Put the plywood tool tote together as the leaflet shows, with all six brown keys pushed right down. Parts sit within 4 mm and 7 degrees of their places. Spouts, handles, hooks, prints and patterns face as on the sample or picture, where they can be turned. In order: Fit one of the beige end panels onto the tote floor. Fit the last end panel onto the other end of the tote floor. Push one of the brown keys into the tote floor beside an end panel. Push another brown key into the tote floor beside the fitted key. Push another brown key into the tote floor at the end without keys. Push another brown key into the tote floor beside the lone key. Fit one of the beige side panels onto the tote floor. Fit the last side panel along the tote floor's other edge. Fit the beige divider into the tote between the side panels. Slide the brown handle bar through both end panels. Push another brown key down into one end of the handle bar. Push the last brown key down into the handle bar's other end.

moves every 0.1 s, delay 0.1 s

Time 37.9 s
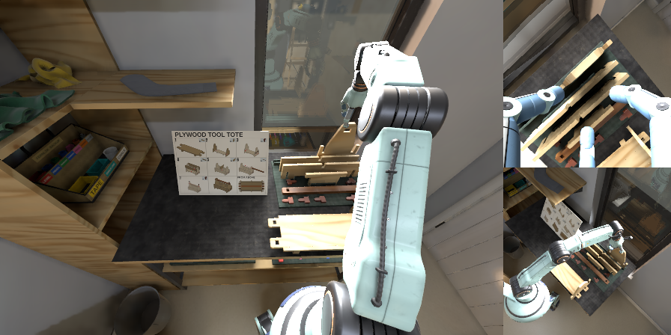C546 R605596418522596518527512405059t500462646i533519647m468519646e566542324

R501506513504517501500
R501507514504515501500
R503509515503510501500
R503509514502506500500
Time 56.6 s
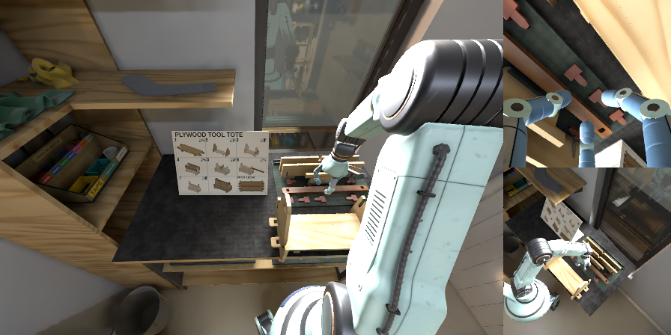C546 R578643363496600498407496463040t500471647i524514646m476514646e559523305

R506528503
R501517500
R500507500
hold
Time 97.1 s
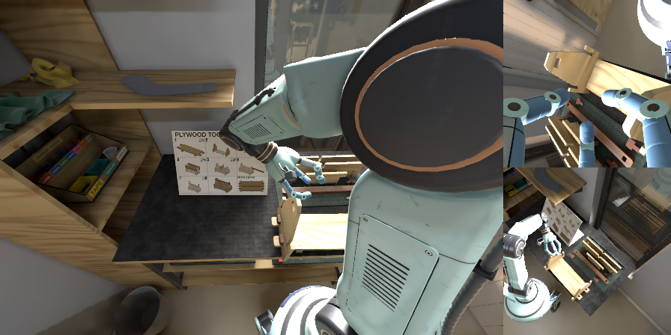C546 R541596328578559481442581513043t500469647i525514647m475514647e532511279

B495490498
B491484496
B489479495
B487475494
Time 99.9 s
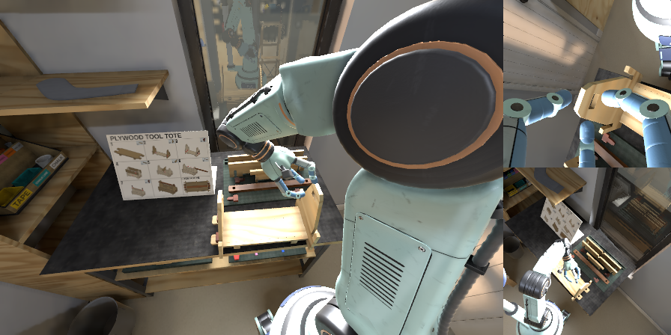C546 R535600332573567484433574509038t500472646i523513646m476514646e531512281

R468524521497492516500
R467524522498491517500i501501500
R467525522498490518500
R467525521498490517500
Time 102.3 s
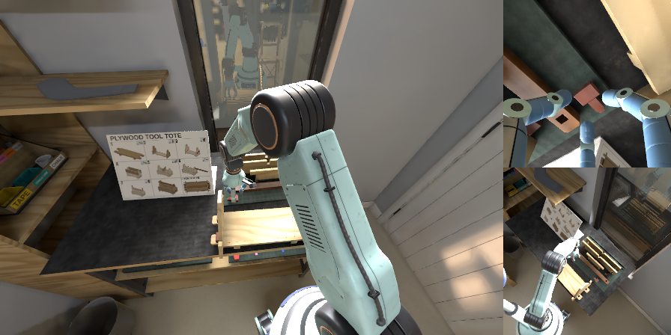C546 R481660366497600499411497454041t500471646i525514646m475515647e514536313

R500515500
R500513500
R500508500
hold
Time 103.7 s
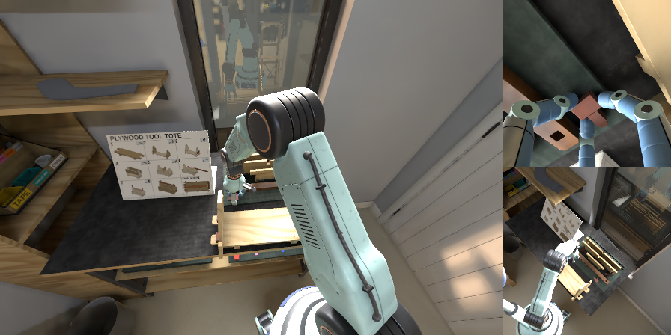C546 R481665366496600499411497454027t500480647i520511647m481511647e513539315

Rt500511494i485491491m517491491
Rt500512494i483491491m517490491
R501495500500501500500i484492492
R501485500500502500500i485494493
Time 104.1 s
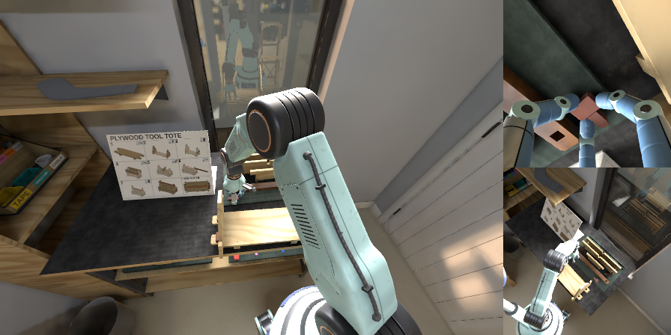C546 R481665366496600499411497455023t500481646i518509645m483510647e513539315

R503480500498505501500
R506482501496509502500
R510485502494513503500
R512488502493516503500
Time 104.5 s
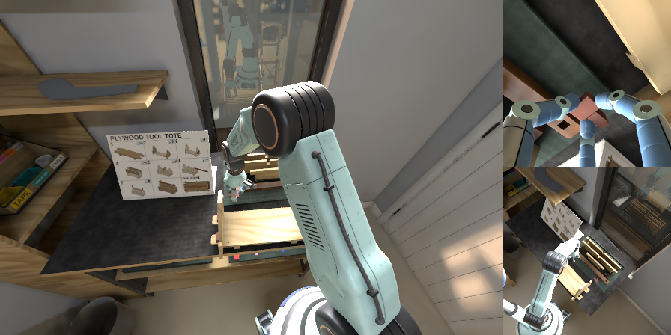C546 R483658366494600496407493464023t500481646i518509645m483510647e517535313

R514490502493517503500
R515491501493517504500
R517491502492517504500i485495493m516489490
R518492502492517503500t500509497i487497495m514490493
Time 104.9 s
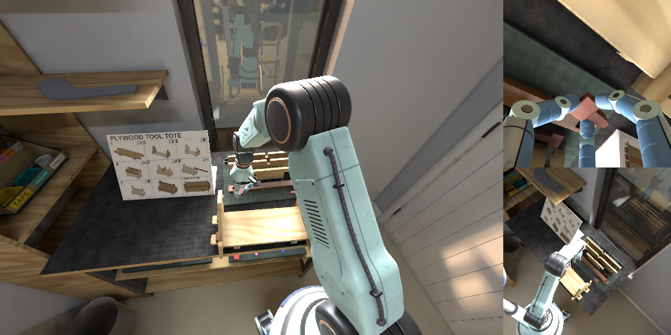C546 R489653366486598488402485490023t500481645i518509645m483510647e523534314

R519493502492517503500t500507497i489498496m511491494
R519493502492517503500i490498496m512492494
R520493502492517503500
R520494502492517502500
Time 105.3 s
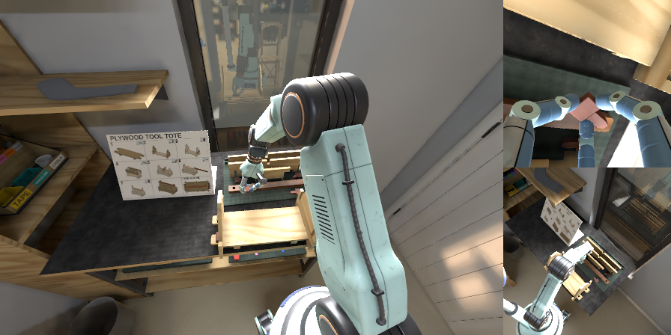C546 R498649367477595480404481520024t500481646i517510645m481510647e529533316

R520494502491517502500
R520494502491516503500
R520494501492516503500
R521494501491517502500
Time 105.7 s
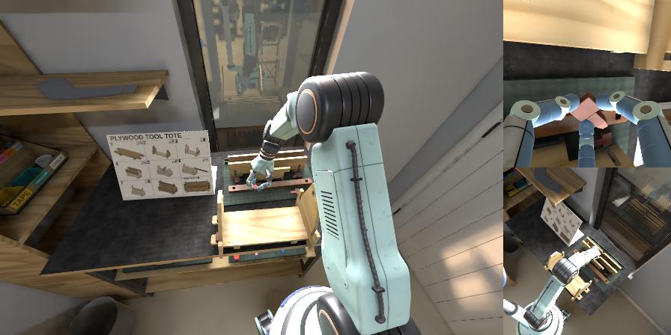C546 R506647368468592476412481543024t500481646i517510645m481510647e536533317

R522494501491517502500
R521494502491516502500
R522494502491516502500
R522495501490516502500
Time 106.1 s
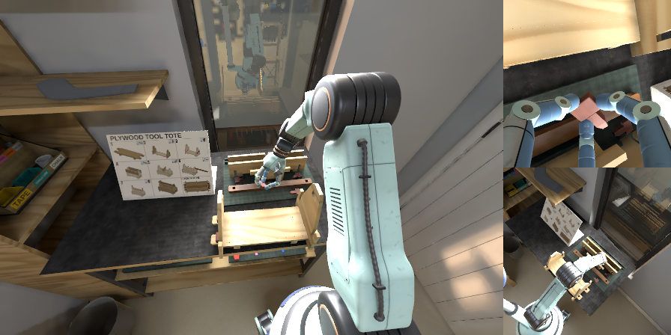C546 R516644368458587473428486568024t500481646i517510645m481510647e543534319

R522495501490516502500
R521494502490516502500
R522494502490516502500
R522495501490515502500
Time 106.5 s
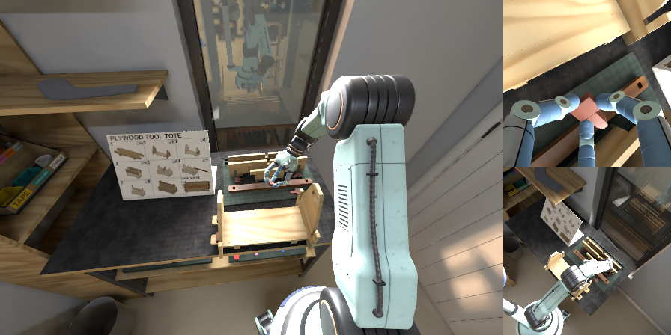C546 R524641369449581472445495583024t500481646i517510645m481510647e550535320

R522495500489515503500
R522494500489516503500i491498497m514492493
R523494501489515502500
R522495500489514502500
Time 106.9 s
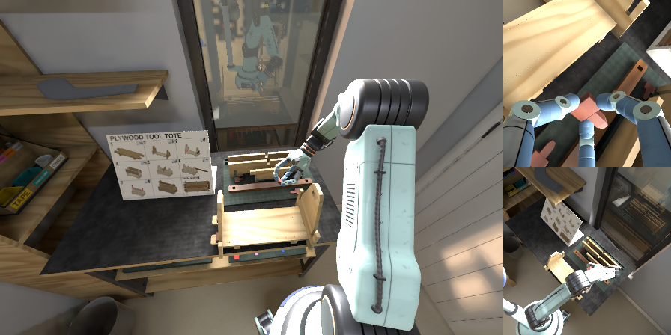C546 R533639369439575472466507594024t500481646i517511646m481510647e557537321

R522496500488514503500
R523496500488515503500
R523496499488514503500
R522497498487513503500t499506498
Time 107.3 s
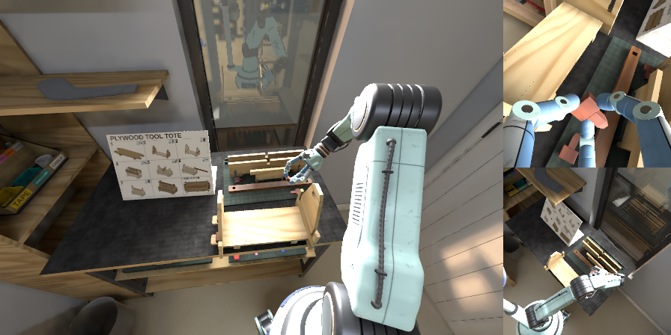C546 R543636369431567474486523596024t500481646i517511646m481510647e565540322

R521498498487513504500
R521499497486513504500
R521500495486512504500
R519502493486511505500
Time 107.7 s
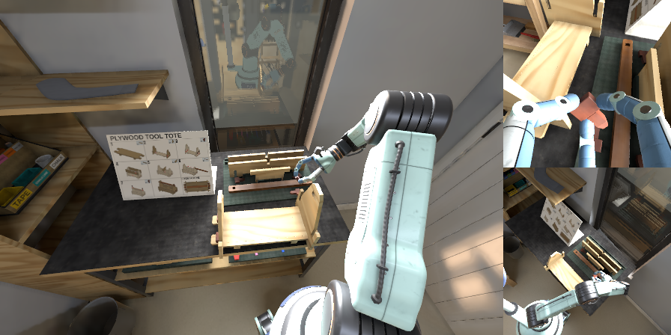C546 R552635368422558475502542591024t500481646i517511646m481510647e573544323

R518505491485511505500
R516508489485510505500
R515510487486510506500
R513511485485510507500
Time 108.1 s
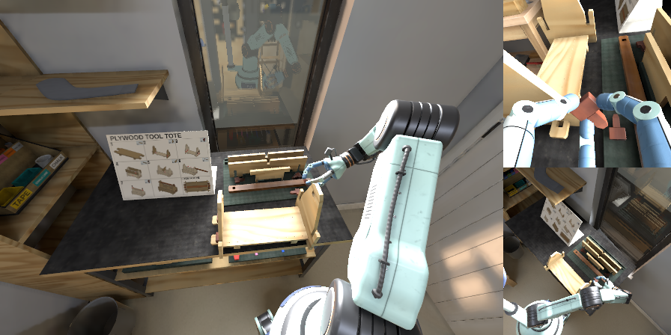C546 R559637364414546477512561578024t500481646i517511646m481510647e581550324

R512513484485509507500
R510514484485508507500
R508514483485508508500
R506514483485508509500
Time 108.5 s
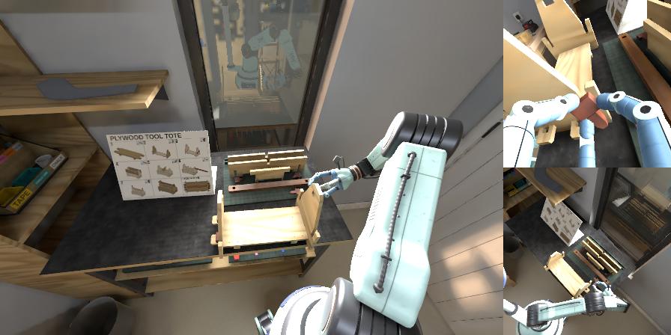C546 R564643357407531481514579560024t500481646i517511646m481510647e589558325

R505513484485507509500
R503513485485507510500t499506497i492498497m515493492
R500512486486506509500
R496511486487506509500
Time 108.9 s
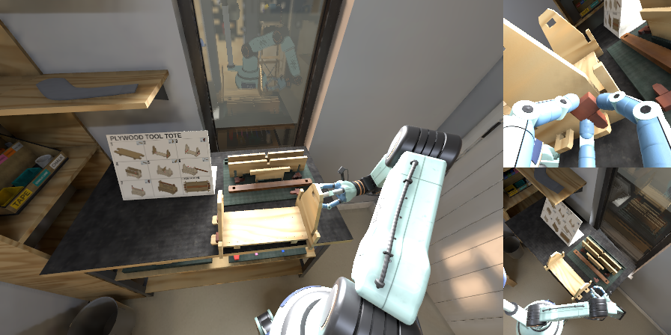C546 R566648350402514486507591540024t500481646i518511646m482510647e596567325

R492508489490505507500
R488505493494502504500
R488502496
R493501498
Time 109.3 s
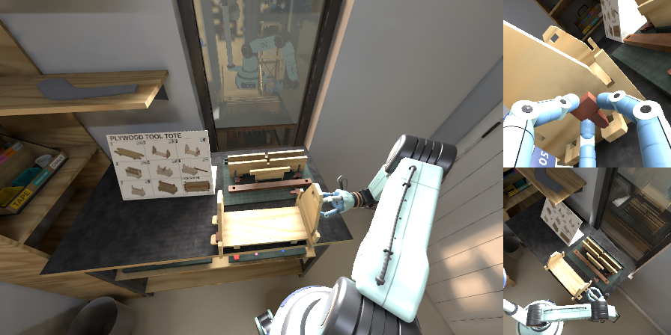C546 R562651346400503491501596528024t500481646i518511646m482511646e597570326

hold
hold
hold
R496504500500501503500
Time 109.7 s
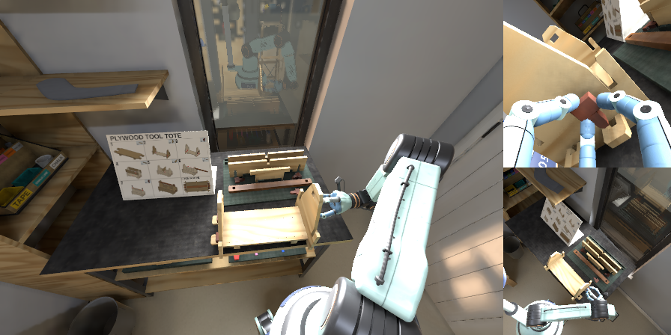C546 R561651346401504490501596528024t500481646i518510646m482511646e597570326

R493508500499501506500t499506498m513491493
R495509500
R497509500500500502500
R498508500500500501500
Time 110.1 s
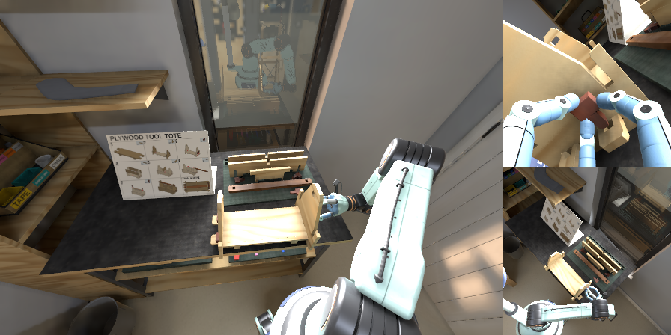C546 R559654346400498491495596527024t500481646i518510646m482510646e597576328

R499507500
R500504500
Rt499508497i490499497m515492492
Rt499510496i489498496m517491491
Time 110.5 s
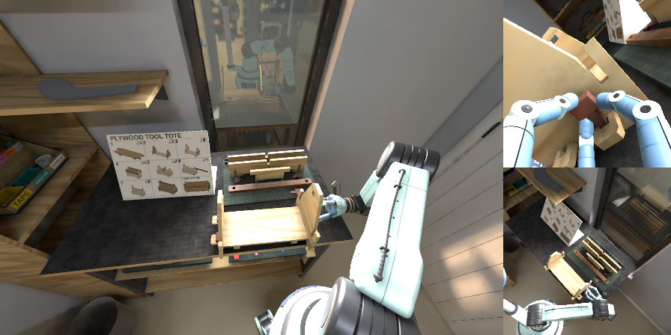C546 R558656346400497491495596527024t500480646i518510646m482509646e597578329

Rt499511495i487497495m518491490
Rt499509496i489497496m514493493
Rt500503499i496499499m505498498
Rt500499500i501501500m499501500
Rt500497500i503502500m497502500
Rt500495500i504503500m496503500
Rt500494500i506504500m495504500
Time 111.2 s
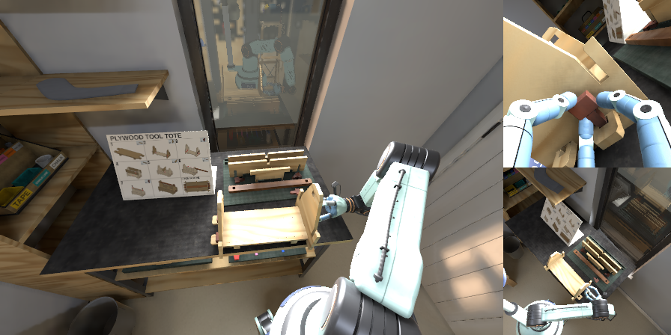C546 R558656346400497491495596527030t500476647i520511646m480510646e597578329

Ri504503500
Rt500498500m498502500
hold
hold
R501499500
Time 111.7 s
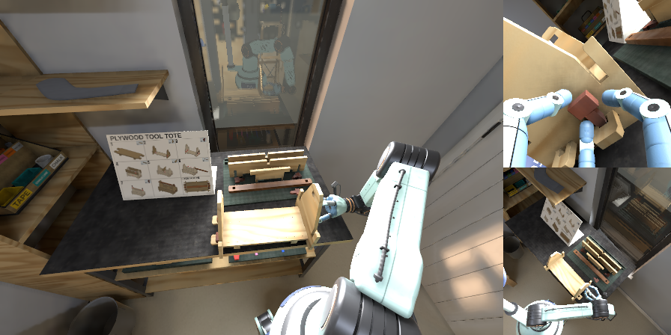C546 R559656346400497491495596527040t500471647i524514646m476513646e597578329

R505499501
R510500501
R510500501
R508499501
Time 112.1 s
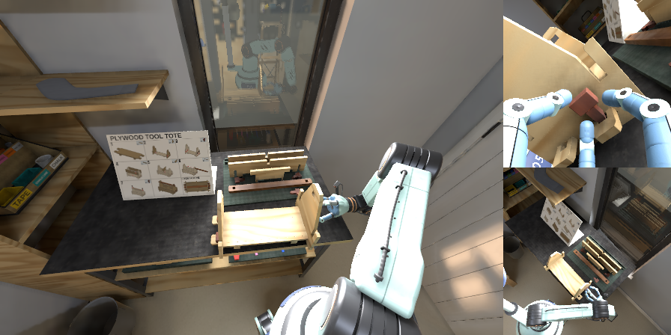C546 R562656346400497491495596527040t500471647i524514646m476514646e599578328

R505499500
hold
hold
hold
R500499500503499498500t500506500i496498500m504498500
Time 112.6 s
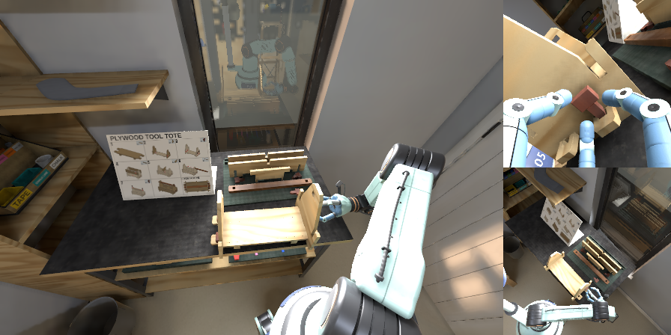C546 R563655346400497491495596527040t500471647i524514646m476514646e599578327

R500498500507498495500
R499496500511497493500t500506499m504498500
R499495500513496491500t500506500i496498500m504498500
R500494500514496490500t500505500i497498500m504498500
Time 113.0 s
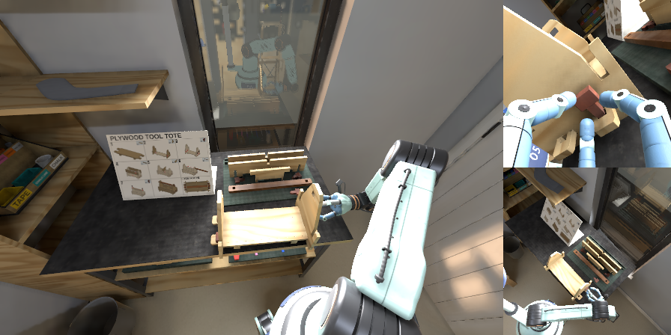C546 R563655346401506488501592538030t500478646i521512646m480512646e597571327

R500494500514496490500t500505500i496498500m504498500
R500494500515495490500t500505500i496498500m504498500
R499494499515495490500t500505500i496498500m504498500
R499494499515496490500t500505500i496498500m504498500
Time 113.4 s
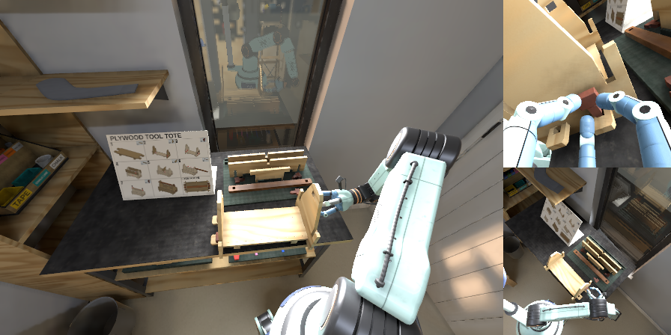C546 R563653346404524485511581558019t500485647i516510646m484509647e593561324

R499494499515496490500t500505500i496497500m504497500
R500495500514496490500t500505500i496497500m504497500
R500494500514495490500t500505500i496497500m504497500
R499494499515495490500t500505500i496498500m505498500
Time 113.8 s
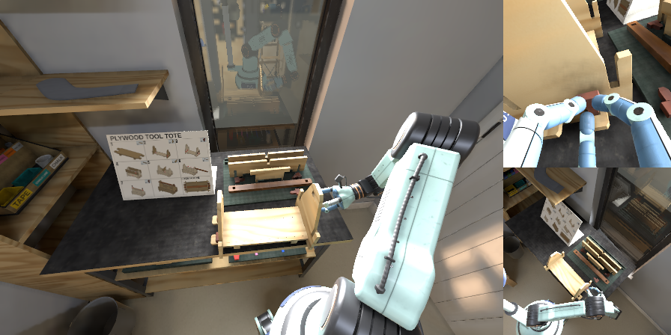C546 R563651346410541487519564575007t500491647i512507647m489506647e588550320

R498494499515496489500t500504500i496498500m505498500
R498495499514496488500i496498500m505497500
R497495499511496487500i495497500m505497500
R494496499507498486500i495497500m504497499
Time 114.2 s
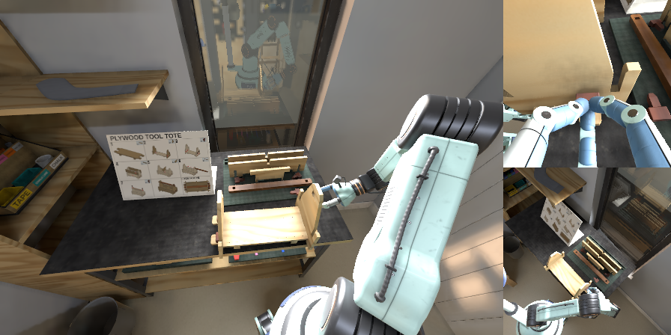C546 R562649346419558492522543587001t500494648i508505647m492505648e581538314

R492497499504499485500t500506497i495497497m507496496
R493498499502500488500t500505498m506496497
R495499500501500492500m506496497
R498499500500500496500t500505497i495497497m506496496
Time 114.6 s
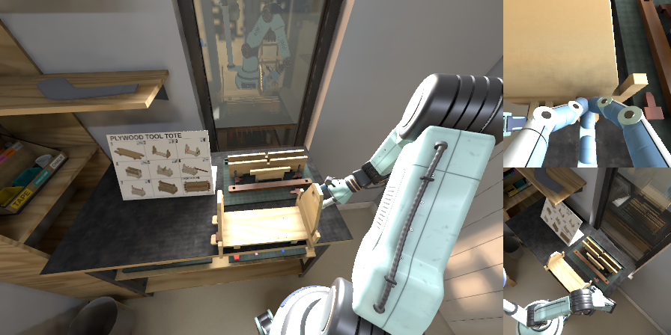C546 R560648345432573495529533590000t500494648i507505647m493504648e573530309

hold
hold
Rm507496496
R499502500
R498508500m506496496
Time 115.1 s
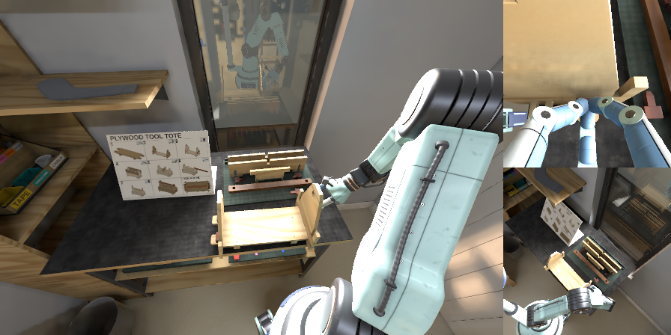C546 R559648345433574495529533590000t500494647i507505647m494504648e573530309

R497513499
R498516499
R499520500500500499500t500509495i489496494m510494494
R499521501t500511494i488496494m511494493
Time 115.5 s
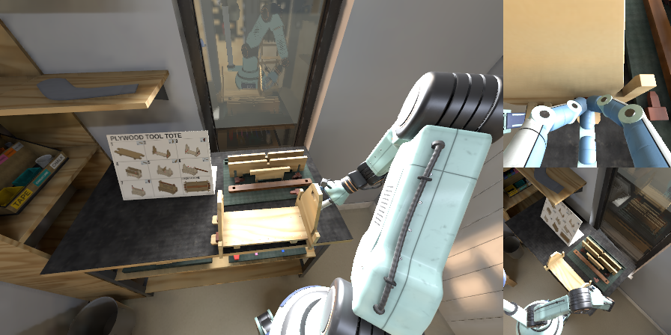C546 R559652345433574495529533590000t500492648i509501647m494503647e574533312

R499520501t500512494i487496493m513493492
R498517501t500510496i490496495m510494494
R499518500t500510497i491497496m508494495
R499515500
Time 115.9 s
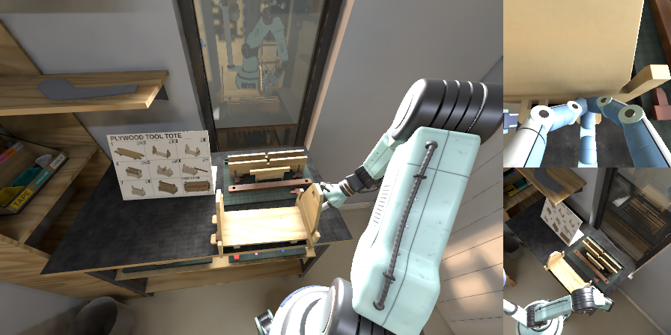C546 R559656346432574494529533590000t500494647i508502646m495504647e575535315

R498511500
R498508500t500508496m509494495
R498505500t500509496i490495495m510493494
Rt500510495i489495494m511492493
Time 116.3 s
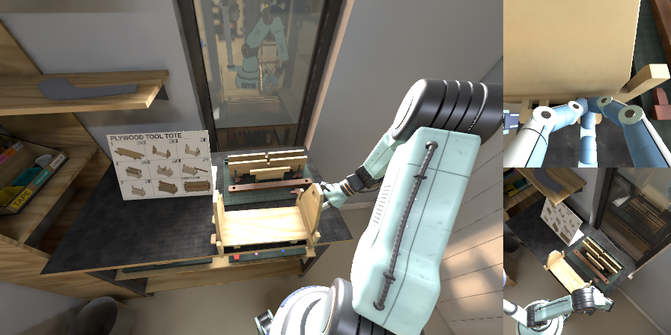C546 R559655345433574494529534590000t500494647i507503647m494504647e575534314

Rt500508497i491496496m509494495
hold
Rt500508496i491496495
R499504500m510493494
R503497501t500501498i497499497m503497497
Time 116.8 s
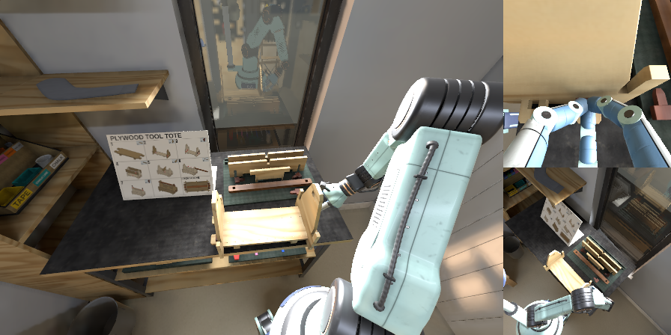C546 R559655345433574494529533590000t500494647i507503647m494504648e575534313

R507489502t500488499i508506499m490504499
R512483503502497499500t500481500i516510500m482509499
R515483505504493498500t500481500i516510501m483510500
R513488507507489498500
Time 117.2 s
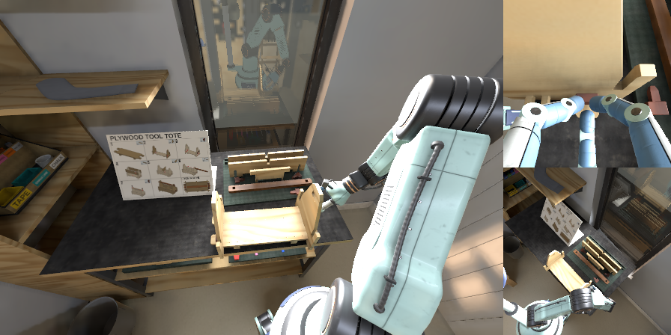C546 R563650346434575494527531591023t500479647i517509646m484509646e574531310

R508494509509486498500
R505496509511484497500
R504497509511484497500m499500500
R503497509510484497500
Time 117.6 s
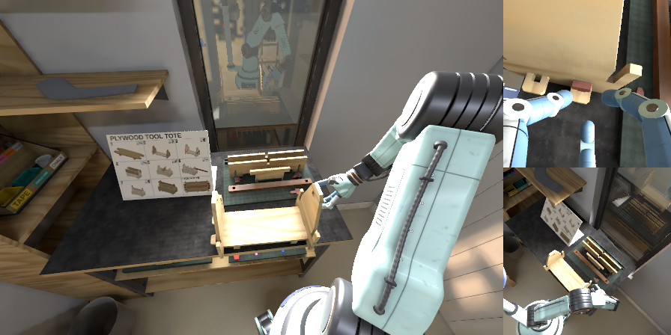C546 R566647350439579491508516598040t500472647i524514647m476514647e573531310

R503497509510484497500
R503497510510484497500
R502497510510483497500
R501498510510483497500
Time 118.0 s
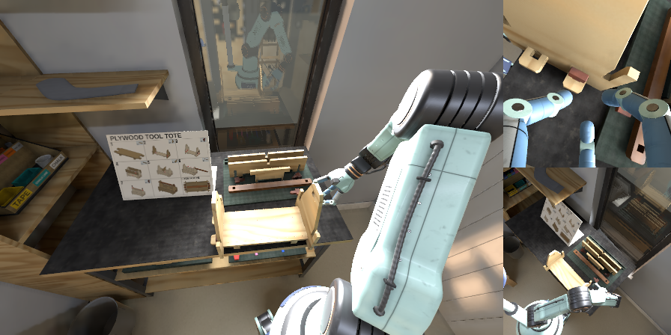C546 R568646354445583489484502599040t500472647i525514647m476514647e571530311

R501498510509484497500
R501498512509483497500
R500498512508483498500
R499498511508483498500
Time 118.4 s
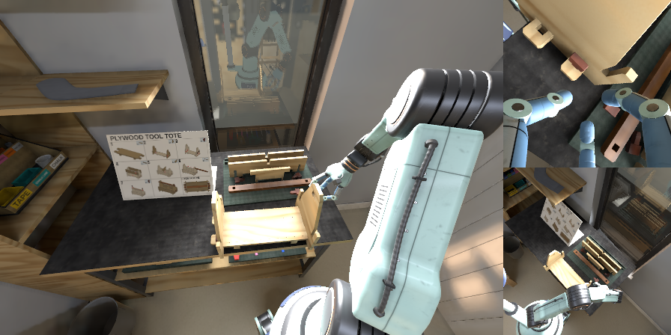C546 R568645359452587488459490591040t500472647i525514647m476514647e568531312

R498499511509483497500
R498499511509483497500
R498499511508483497500
R497499511507483497500
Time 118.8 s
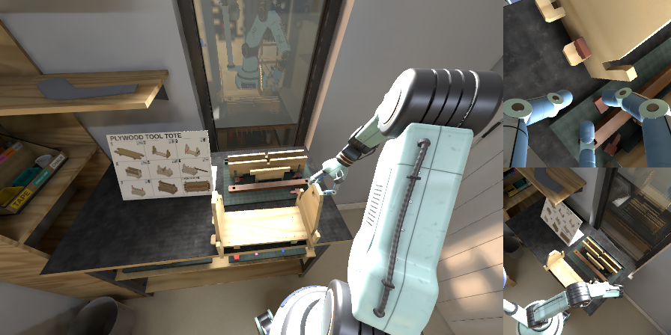C546 R568644363459590487437481575040t500472647i525514647m476514647e566531313

R496499510507483497500
R495500510507482497500
R495500509507482496500
R495500509507482496500
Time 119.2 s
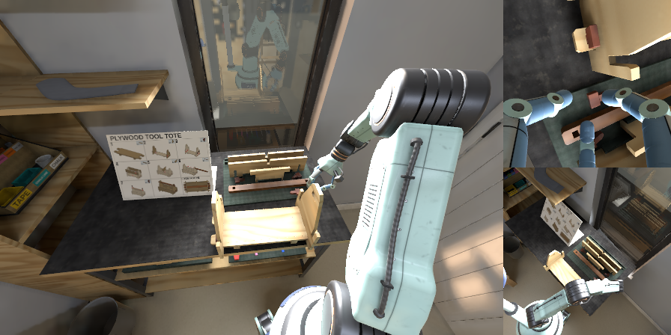C546 R566644368468594487416478550040t500472647i525514647m476514647e562531314

R494501507507483497500
R493502506506483497500
R493502506506482496500
R493502505506482496500
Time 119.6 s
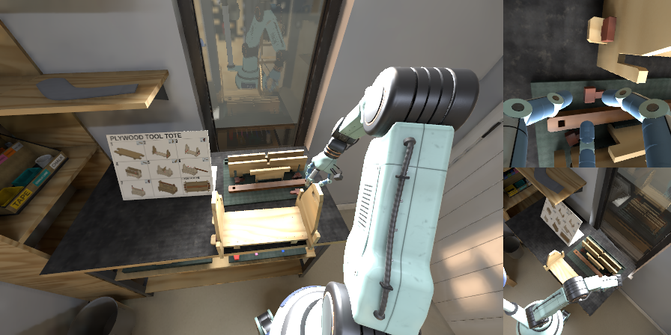C546 R564645371475596488406479528040t500472647i525514647m476514647e558530314

R492502504505482496500
R492502503505482496500
R492503503506482496500
R492503502506482496500
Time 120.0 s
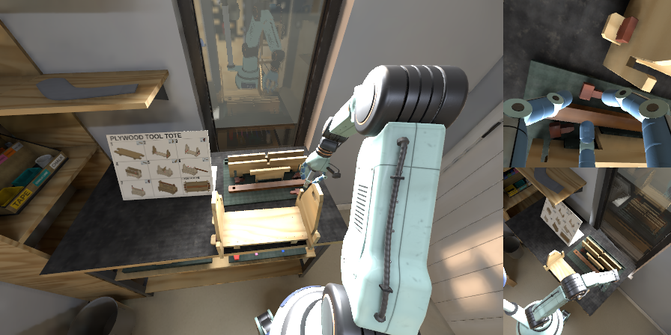C546 R561646373484598491401484500040t500472647i525514647m476514647e555529313

R492503502505482496500
R492503503505481496500
R492504502505482496500
R492506502505483497500
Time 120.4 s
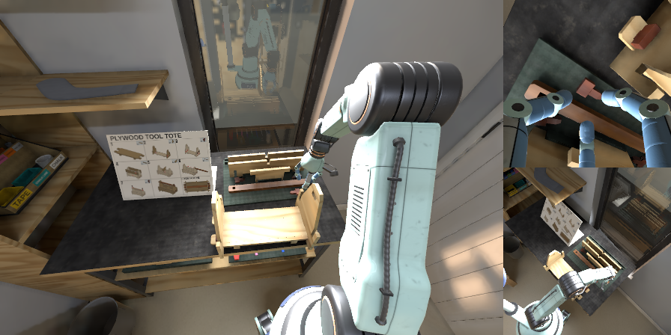C546 R557647374492600495405491471040t500472647i525514647m476514647e551528312

R492509502504484497500
R495514501503490497500
R498516500502495499500
R500511500501498500500
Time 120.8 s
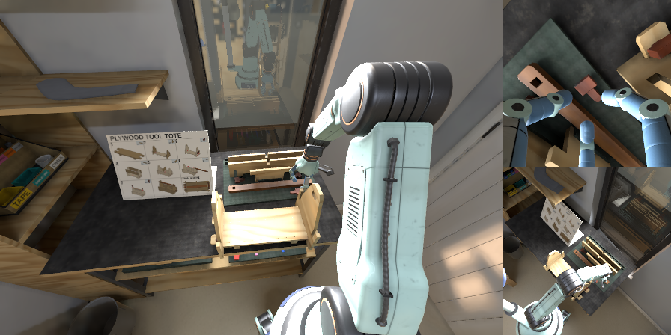C546 R555652375497600499412497453040t500472647i525514647m476514647e549529314

hold
hold
hold
R500499500499504501500t500497500i503502500m497502500
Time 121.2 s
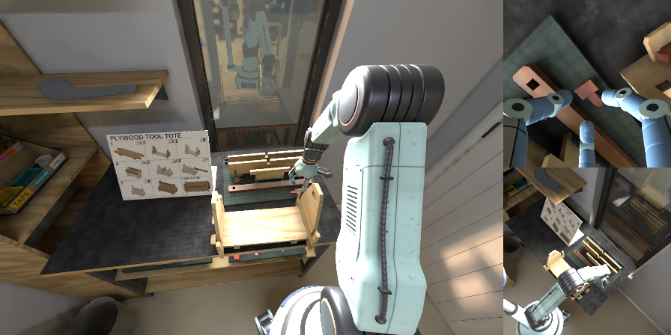C546 R555654375497600500412497452040t500472647i525514647m476514647e549530314

R501499500497509502500
R502499501496513502500
R502499502496516503500t500499500
R502499501495518503500
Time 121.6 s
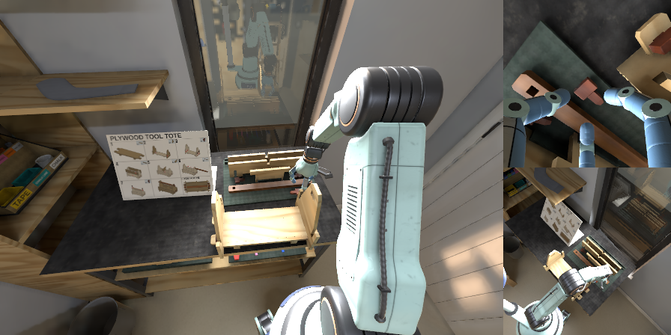C546 R555653375493600496405492469046t500469647i527516647m473516647e551531316

R502499500495519503500
R502499500495518503500
R502499501495519504500
R502499501495518504500
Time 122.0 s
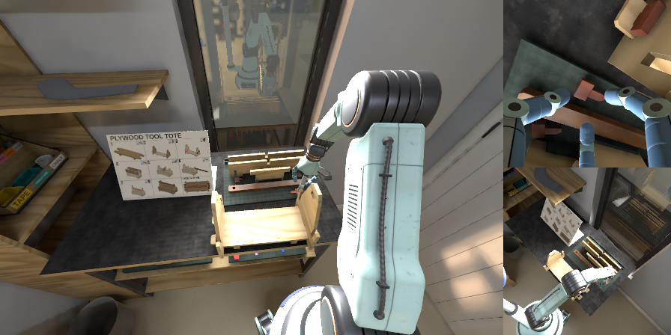C546 R556653375486599491401485498047t500469647i528516647m473516647e553533317

R502499500495518503500
R502499500495519503500
R502499500494518503500
R502498501494518503500
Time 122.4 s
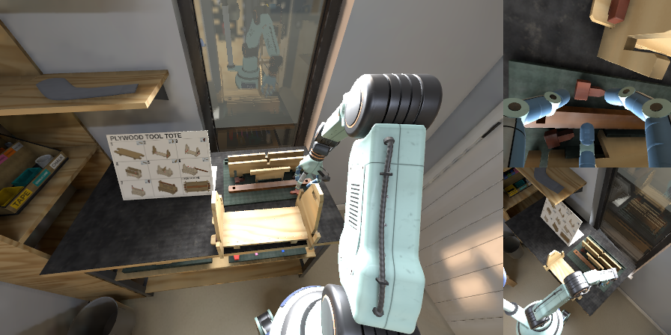C546 R557652375478597488405482526047t500469647i528516647m473516647e556534319

R503498501495518503500
R503499499494518503500
R502499499494518503500
R502499500493518503500
